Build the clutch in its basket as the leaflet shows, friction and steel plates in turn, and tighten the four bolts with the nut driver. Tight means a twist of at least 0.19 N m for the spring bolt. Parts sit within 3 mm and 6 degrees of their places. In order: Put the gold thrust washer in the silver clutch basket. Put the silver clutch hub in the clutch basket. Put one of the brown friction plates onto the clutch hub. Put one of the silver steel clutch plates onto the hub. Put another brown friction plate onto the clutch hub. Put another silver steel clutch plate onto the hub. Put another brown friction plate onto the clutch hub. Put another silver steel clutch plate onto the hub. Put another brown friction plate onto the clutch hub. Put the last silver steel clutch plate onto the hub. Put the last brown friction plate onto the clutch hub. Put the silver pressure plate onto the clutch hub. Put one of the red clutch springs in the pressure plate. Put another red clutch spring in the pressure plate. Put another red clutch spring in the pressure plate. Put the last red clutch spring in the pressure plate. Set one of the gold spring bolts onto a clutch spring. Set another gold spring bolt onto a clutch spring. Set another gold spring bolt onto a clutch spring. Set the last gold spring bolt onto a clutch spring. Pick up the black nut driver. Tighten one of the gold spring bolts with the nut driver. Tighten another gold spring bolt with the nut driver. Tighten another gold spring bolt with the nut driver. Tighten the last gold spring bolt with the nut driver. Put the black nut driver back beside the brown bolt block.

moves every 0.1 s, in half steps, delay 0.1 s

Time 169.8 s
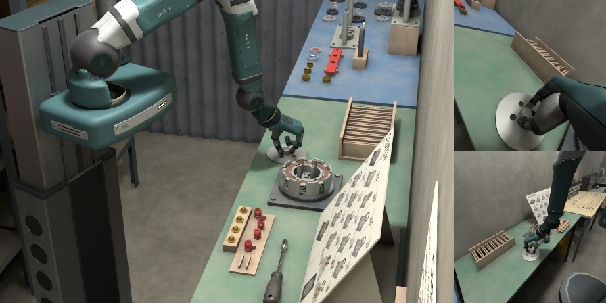C531 R532758689497598519599500515007t516531624i516563624m506543569e487622663

R500482500t500510498i501492498m500500497
R499464498t500505499i500496499m500500497
R501446489500502500500t500504499i500497499m500501498
R504434478500504500500i501495499
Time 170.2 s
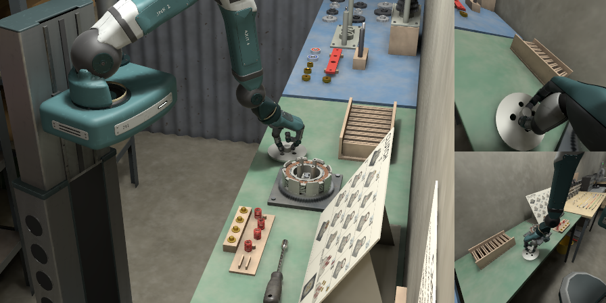C531 R532754689497598519599500515007t516531624i515563625m507543565e484616661

R508434454500510500500t500506498i501494498m500501499
R512440432500514500500t500507498i501492498
R516440410498520501500t500509498i501491498
R519434399498522501500t501510497i502490497m500500499
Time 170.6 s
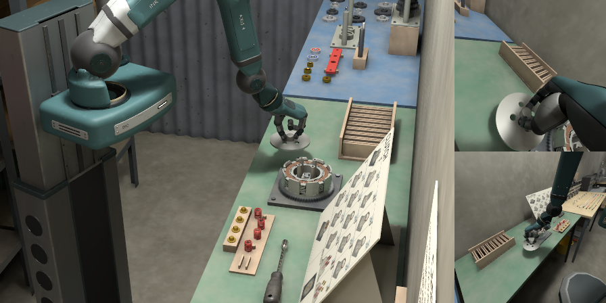C531 R533742680498598519600500509008t515531624i515563625m507545564e480608655

R519432393498524501500t501511497i502489497
R517434393500524500500
R516440402500522500500t501512497i501489497
R515448415498518501500
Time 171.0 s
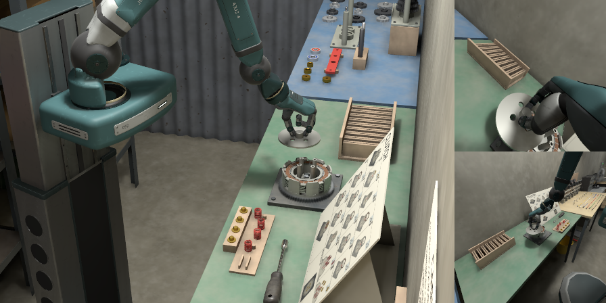C531 R537728660502598519600500492007t515531624i516563625m507545563e472597642

R511462430498514501500
R509478445498512501500
R506504463500508500500
R504530478500504500500
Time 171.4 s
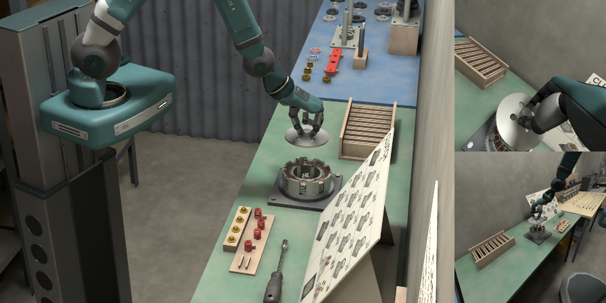C531 R540720645504598518598500480007t515532624i515563625m507545563e468593635

R502552487
R500560494
R499554498500500500500
R499540498
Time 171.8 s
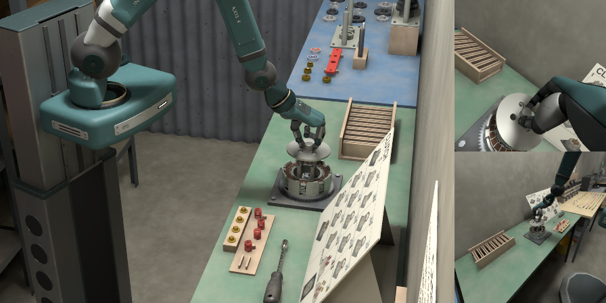C531 R541731643503598518598500479007t516532624i515563625m507545563e476600634

R499522498
hold
hold
hold
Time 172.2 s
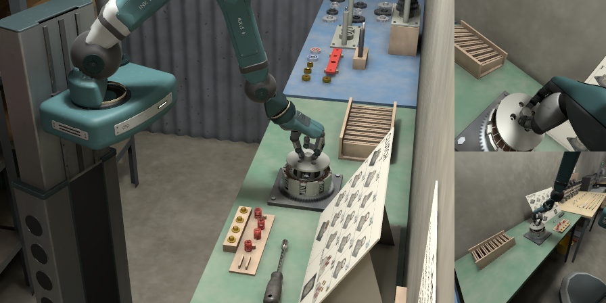C531 R541735642503598518598501479007t516532624i515563625m507545563e478602634

hold
R498504501499498498500
R496508501497496497500
R496512501
R498514501
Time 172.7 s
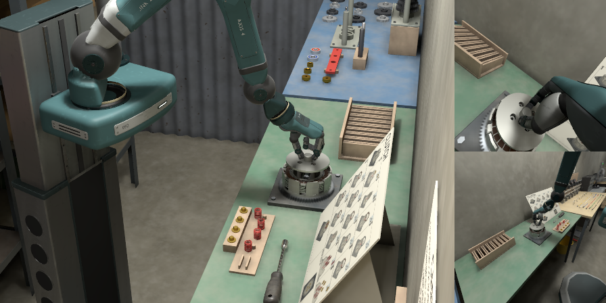C531 R540736642504598517598499480007t516532624i515563625m507544563e479603635

R498520501
R500528500
R500526500
R500522500
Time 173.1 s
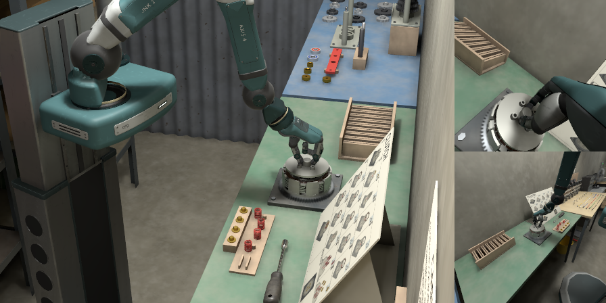C531 R540741643504598517598499481007t515532624i515563625m507544563e483607635

R498512501
hold
R500500500499500498500
Rt501510497i502487496
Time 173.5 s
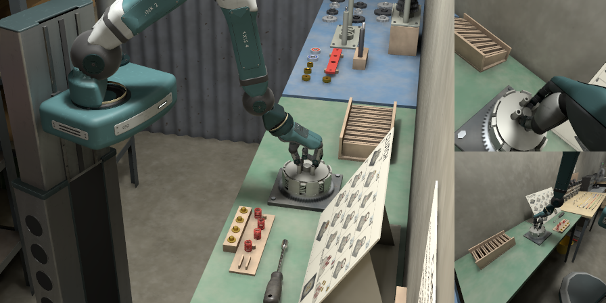C531 R540743643505598517598499481007t515532624i515563625m507544563e484608635

hold
hold
Rt501505498i501494498
Rt500501500i500501500
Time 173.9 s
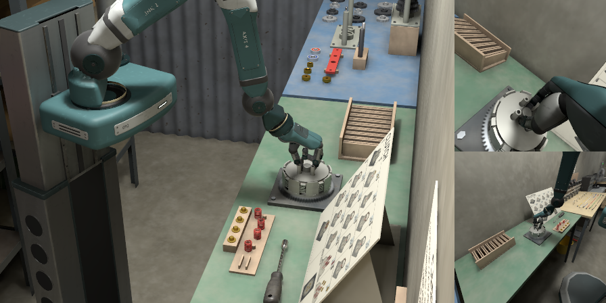C531 R540743643505598517598498481007t515532624i515563625m507544563e484608635

Rt500498500i500503500
hold
hold
hold
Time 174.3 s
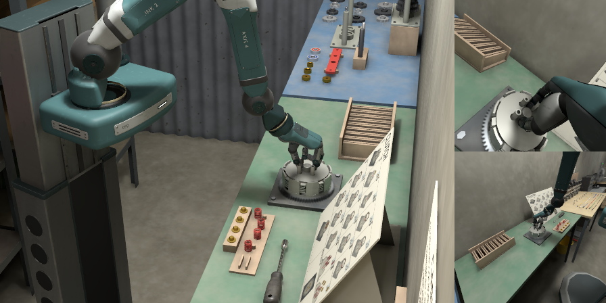C531 R540743643505598517598498481010t515530624i515566625m507544563e484608635

R499492498t500498500m500499504
R499478498m500498507
R500468500m500498507
R498466501m500500502
R500476500m500500502
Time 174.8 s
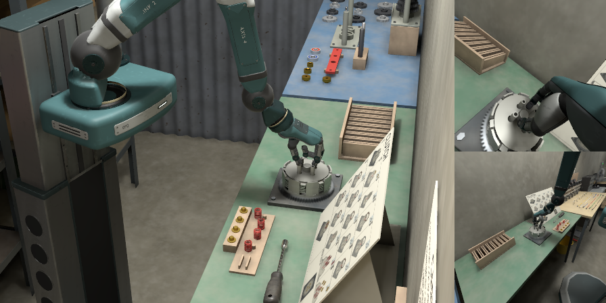C531 R540740642505598517598498481011t515528624i515566625m507542569e482605635

R500488500m500500502
hold
Rm500500502
Rm500500502
